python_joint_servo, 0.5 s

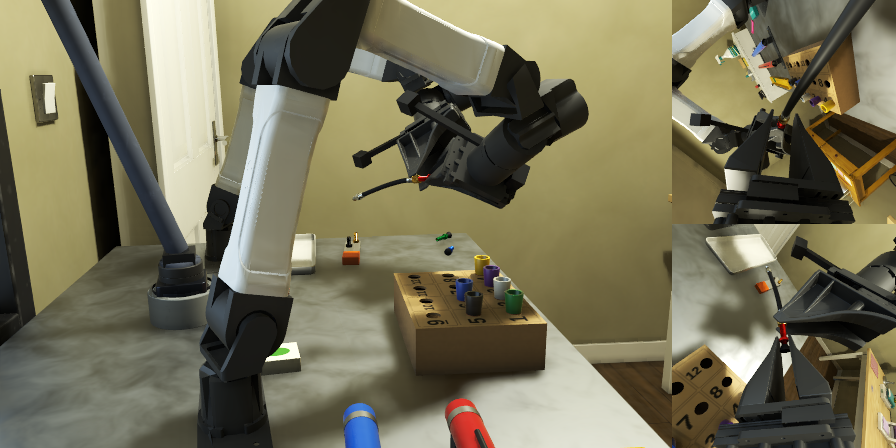R joints 17 16 95 47 32 57, 368 -37 193, -6 87 -50, 50 45 73, 13. L joints 25 21 85 47 27 -5, 355 -5 185, -19 -89 -41, 63 20 -75, 27. Camera 65 -876 340, 18 95 -24, 98 -19 -3
right.servo_j([0.290, 0.282, 1.659, 0.827, 0.563, 0.994])
right.gripper.move(0.013)
left.servo_j([0.442, 0.359, 1.487, 0.820, 0.474, -0.088])
left.gripper.move(0.027)

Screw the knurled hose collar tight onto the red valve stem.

right.gripper.move(0.002)
left.servo_j([0.416, 0.418, 1.462, 0.837, 0.358, -0.067])
left.gripper.move(0.013)
